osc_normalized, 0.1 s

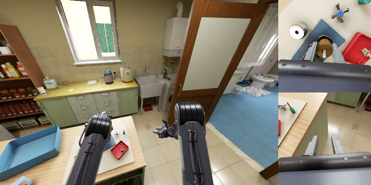R 561 -226 140, 64 43 -64, 56 -83 0, 34. L 603 191 90, 0 0 -100, -46 -89 0, 36. Base. Camera 64 -13 822, 85 -12 -51, -13 -99 0

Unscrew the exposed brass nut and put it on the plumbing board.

[0.000, 0.000, 0.000, 0.000, 0.000, 0.000, 0.38, -0.005, 0.008, 0.000, 0.000, 0.000, 0.000, 0.10, 0.000, 0.000, 0.000]
